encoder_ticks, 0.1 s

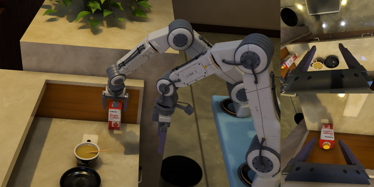R joints 2 48 90 -31 45 111, 770 -292 133, 1 -37 -93, 100 0 1, 80. L joints -27 15 121 0 44 27, 590 30 240, 0 0 -100, 0 100 0, 80. Torso joints 767. Camera 714 1040 1129, -3 -82 -56, -100 -2 8
2070,2593,3073,1692,2564,3313,80,1745,2213,3425,2048,2554,2351,80,767

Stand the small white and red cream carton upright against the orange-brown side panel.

2026,2532,3064,1731,2643,3302,80,1745,2213,3425,2048,2554,2351,80,767
